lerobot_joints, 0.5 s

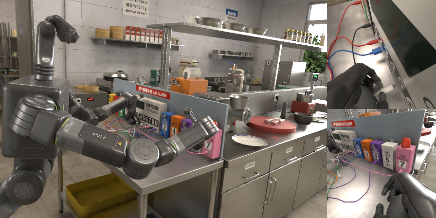R joints 73 16 -53 57 100 -72 -3, 576 14 133, -48 47 -74, 71 71 -1, 10, tips 18 29 106, 17 65 108, 7 43 74, -10 40 66, -21 40 59. L joints 33 47 15 71 18 -92 97, 480 665 37, 52 -16 -84, 38 -84 39, 0, tips 17 -35 106, 19 -57 109, 7 -45 62, -10 -43 56, -22 -42 51. Torso joints 248. Base. Camera 219 -989 526, 25 95 -21, 97 -24 6
{"right_j1.pos": 73.1, "right_j2.pos": 15.9, "right_j3.pos": -53.3, "right_j4.pos": 56.7, "right_j5.pos": 100.0, "right_j6.pos": -71.7, "right_j7.pos": -2.7, "right_grip.pos": 10, "right_thumb_x.pos": 17.6, "right_thumb_y.pos": 29.1, "right_thumb_z.pos": 106.5, "right_index_x.pos": 17.5, "right_index_y.pos": 64.9, "right_index_z.pos": 107.9, "right_middle_x.pos": 6.7, "right_middle_y.pos": 43.2, "right_middle_z.pos": 73.8, "right_ring_x.pos": -10.2, "right_ring_y.pos": 40.2, "right_ring_z.pos": 65.7, "right_little_x.pos": -21.2, "right_little_y.pos": 39.5, "right_little_z.pos": 59.3, "left_j1.pos": 32.6, "left_j2.pos": 46.5, "left_j3.pos": 14.8, "left_j4.pos": 70.8, "left_j5.pos": 17.8, "left_j6.pos": -92.3, "left_j7.pos": 97.5, "left_grip.pos": 0, "left_thumb_x.pos": 17.5, "left_thumb_y.pos": -35.2, "left_thumb_z.pos": 106.5, "left_index_x.pos": 18.7, "left_index_y.pos": -56.6, "left_index_z.pos": 108.9, "left_middle_x.pos": 6.7, "left_middle_y.pos": -44.7, "left_middle_z.pos": 62.5, "left_ring_x.pos": -10.3, "left_ring_y.pos": -43.1, "left_ring_z.pos": 56.1, "left_little_x.pos": -22.0, "left_little_y.pos": -41.8, "left_little_z.pos": 51.2, "t1.pos": 248.3, "forward.pos": 0.0, "left.pos": 0.0, "turn_left.pos": 0.0}

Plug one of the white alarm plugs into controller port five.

{"right_j1.pos": 73.1, "right_j2.pos": 15.8, "right_j3.pos": -53.3, "right_j4.pos": 56.7, "right_j5.pos": 100.0, "right_j6.pos": -71.7, "right_j7.pos": -2.7, "right_grip.pos": 11, "right_thumb_x.pos": 16.8, "right_thumb_y.pos": 29.2, "right_thumb_z.pos": 106.5, "right_index_x.pos": 17.3, "right_index_y.pos": 65.0, "right_index_z.pos": 107.9, "right_middle_x.pos": 6.7, "right_middle_y.pos": 43.2, "right_middle_z.pos": 74.0, "right_ring_x.pos": -10.3, "right_ring_y.pos": 40.1, "right_ring_z.pos": 65.7, "right_little_x.pos": -20.9, "right_little_y.pos": 39.6, "right_little_z.pos": 59.4, "left_j1.pos": 33.5, "left_j2.pos": 46.4, "left_j3.pos": 14.3, "left_j4.pos": 69.7, "left_j5.pos": 17.4, "left_j6.pos": -91.5, "left_j7.pos": 97.4, "left_grip.pos": 0, "left_thumb_x.pos": 19.5, "left_thumb_y.pos": -55.2, "left_thumb_z.pos": 93.3, "left_index_x.pos": 22.6, "left_index_y.pos": -36.7, "left_index_z.pos": 94.5, "left_middle_x.pos": 6.7, "left_middle_y.pos": -44.7, "left_middle_z.pos": 62.4, "left_ring_x.pos": -10.6, "left_ring_y.pos": -42.6, "left_ring_z.pos": 55.7, "left_little_x.pos": -21.3, "left_little_y.pos": -40.9, "left_little_z.pos": 51.7, "t1.pos": 248.3, "forward.pos": 0.0, "left.pos": 0.0, "turn_left.pos": 0.0}
